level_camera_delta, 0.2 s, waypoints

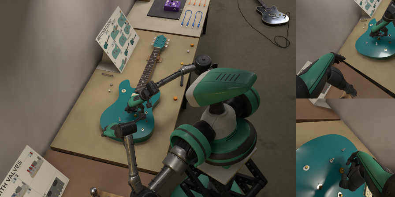R -112 1333 1111, 0 100 1, -100 0 2, 17, tips 17 24 107, 17 69 108, 6 44 74, -10 40 64, -21 39 58. L -172 1142 796, 0 100 0, 70 0 -72, 96, tips 15 12 123, 21 -106 124, 4 -106 125, -13 -107 122, -28 -104 102. Base. Camera 1400, -2 74 68, 100 3 0

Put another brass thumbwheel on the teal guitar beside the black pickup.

R509451515500503500501t500500501i500500500m500500500r500500501l500500501 L500500500 B500500500
